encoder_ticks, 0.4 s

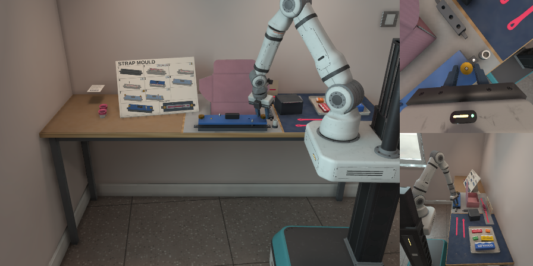R joints 42 33 128 -52 25 130, 321 -334 64, -19 -28 -94, -84 54 0, 38. Torso joints 490. Base. Camera 535 1388 839, 5 -89 -45, -100 -5 -1
2524,2426,3503,1454,2334,3528,38,490,0,0,2048

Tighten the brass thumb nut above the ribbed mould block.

2524,2428,3500,1459,2337,3529,15,490,0,0,2048
